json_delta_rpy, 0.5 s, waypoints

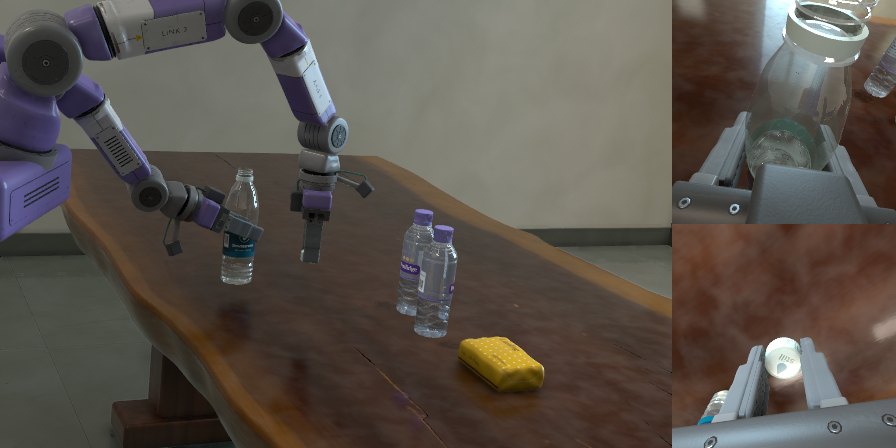R 323 -581 105, 0 0 -100, -99 -17 0, 32. L 432 -445 106, 50 -78 -37, -84 -54 0, 61. Camera -1566 -759 641, 97 7 -24, 10 -99 10

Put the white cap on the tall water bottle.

{"right": {"position": {"x": 39.0, "y": 58.1, "z": 93.7}, "rotation": {"roll": 0.1, "pitch": -0.1, "yaw": 18.5}, "grip": 0.29}, "left": {"position": {"x": 0.0, "y": 0.2, "z": -0.1}, "rotation": {"roll": 0.1, "pitch": 0.1, "yaw": 0.0}, "grip": 0.63}}
